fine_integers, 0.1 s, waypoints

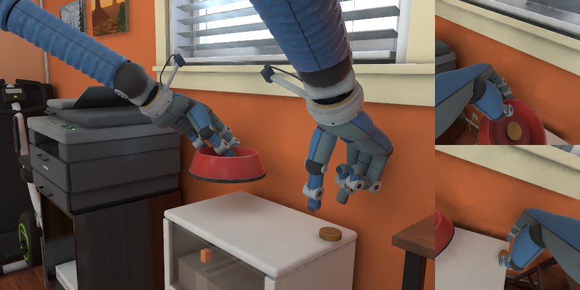R 990 -160 920, 2 24 -97, 99 -13 -1, 33, tips 26 34 198, 27 116 200, 11 70 120, -19 64 107. L 995 156 957, 42 -57 -71, -77 -64 6, 16, tips 26 -51 197, 41 -90 200, 11 -97 199, -18 -69 90. Camera 346 -589 1169, 62 76 -19, 78 -63 0
99030,-16004,91965,-22263,-19562,-2655,3344,2644,3356,19839,2730,11584,20010,1076,6996,11959,-1869,6445,10681,99516,15634,95749,23682,-10697,9371,1629,2626,-5116,19744,4131,-8976,19994,1107,-9693,19850,-1846,-6855,9012

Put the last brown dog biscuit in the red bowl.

99304,-17396,88245,-22692,-19368,-2639,3407,2641,3301,19845,2710,11602,20006,1067,6933,11848,-1870,6443,10651,99499,15675,95745,23727,-10693,9484,184,3023,-7929,18833,3890,-7697,19535,970,-7960,19014,-1844,-6865,9015
